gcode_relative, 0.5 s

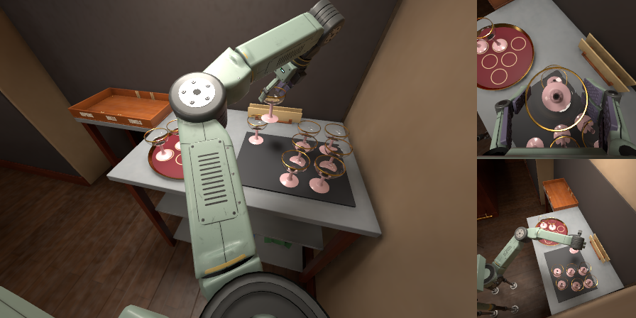R 852 117 243, 26 43 -86, 86 -51 0, 89. Camera 233 27 508, 68 24 -69, 33 -94 0

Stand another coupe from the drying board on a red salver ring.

G91 G1 X-63.9 Y99.4 Z-19.6 A0.0 B0.1 C-0.1 S85.2
